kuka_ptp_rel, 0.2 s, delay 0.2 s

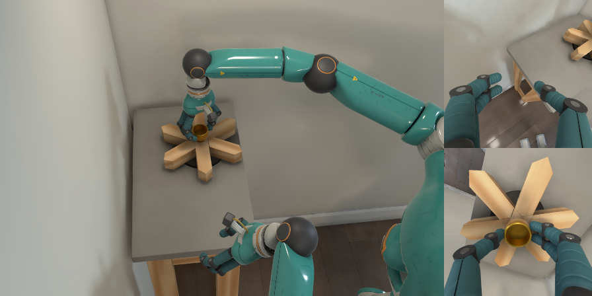R joints 124 47 -97 38 -68 91 149, 684 -256 87, 0 1 -100, 68 73 1, 40, tips 0 -30 145, 12 27 146, -12 29 146. L joints 100 65 -49 127 -118 89 -23, 541 111 150, 66 -16 -74, -25 -97 0, 54, tips 0 36 145, 12 -35 147, -12 -35 147. Torso joints 389. Base. Camera 417 574 1047, 15 -62 -77, -97 -24 0

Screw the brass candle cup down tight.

R: PTP_REL {A1 -0.46, A2 -0.73, A3 1.50, A4 -1.12, A5 -1.63, A6 0.90, A7 -24.15}
R: GRIP(41.2)
L: PTP_REL {A1 -0.06, A2 0.07, A3 0.03, A4 0.00, A5 0.02, A6 -0.07, A7 -0.04}
L: GRIP(54.6)
